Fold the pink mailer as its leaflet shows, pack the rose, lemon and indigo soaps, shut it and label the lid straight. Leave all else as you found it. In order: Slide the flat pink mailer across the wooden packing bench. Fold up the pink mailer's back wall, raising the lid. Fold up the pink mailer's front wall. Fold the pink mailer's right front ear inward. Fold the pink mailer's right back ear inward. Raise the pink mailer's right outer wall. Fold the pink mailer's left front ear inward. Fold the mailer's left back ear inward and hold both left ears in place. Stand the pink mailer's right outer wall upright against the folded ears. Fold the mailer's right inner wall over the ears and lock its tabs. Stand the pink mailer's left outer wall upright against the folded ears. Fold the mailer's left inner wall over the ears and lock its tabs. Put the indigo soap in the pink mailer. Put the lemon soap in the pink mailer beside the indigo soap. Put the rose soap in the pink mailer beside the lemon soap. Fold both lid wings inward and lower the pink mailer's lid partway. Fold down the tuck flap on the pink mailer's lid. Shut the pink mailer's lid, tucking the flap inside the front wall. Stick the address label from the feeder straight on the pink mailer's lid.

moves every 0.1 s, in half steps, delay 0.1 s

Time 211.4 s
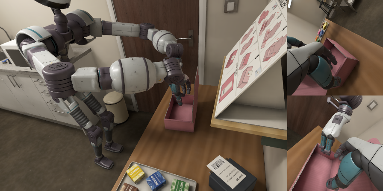C535 R525646442511599497547498588080t521508654i530608655m506608655e404574402 L530659476540590483551494586040t521470653i530406655m505414654e488601609

R431480420504534498500e398476438 L491460587493476517500i500503500
R426484433505536499500e394474443 L491476602489472519500i500503500
R421486449505536499500e395470450 L489478605488470521500i500503500
R416496462506536501500 L485484605490470522500i500503500
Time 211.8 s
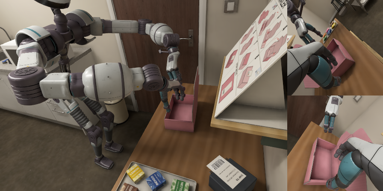C535 R510642427512599497567494574080t522508654i530608655m506608655e383568388 L527650493532593484535504594038t521470653i530410655m505414654e485596627

R418494470506538501500 L486480603491472520500i500503500
R417496475506538501500 L489480602491472520500e454480603
R416500476507538504500 L488482604491472520500e448476600
R418498477508538502500 L489480602491470520500e445474598
